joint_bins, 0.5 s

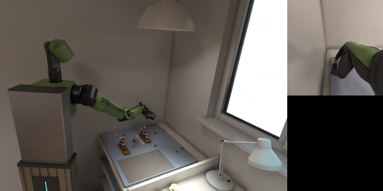R joints 37 35 42 -43 81, 634 -588 854, 51 4 -86, 12 -99 3, 5, tips 18 32 107, 18 60 108, 7 44 66, -10 42 59. Torso joints 725. Base. Camera -880 -464 1624, 94 -3 -33, -1 -100 7

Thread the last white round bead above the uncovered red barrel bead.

129 128 126 129 128 5 128 128 128 128 128 128 128 128 128 128 128 128 167 128 128 128
